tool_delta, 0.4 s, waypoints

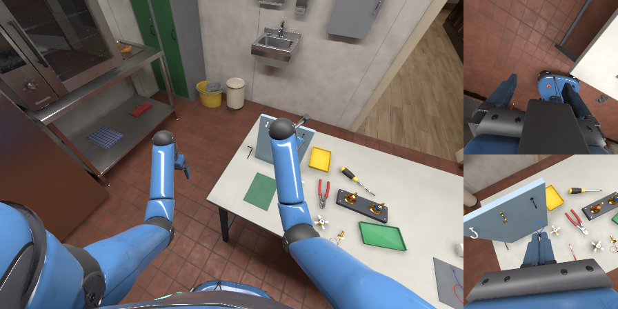R 248 578 521, 43 79 44, 72 0 -70, 5. L -249 734 482, 0 100 0, 99 0 -15, 94. Base. Camera 895, 0 78 63, 100 0 0

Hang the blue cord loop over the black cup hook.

R526507514507503492501 L500500500 B500500500
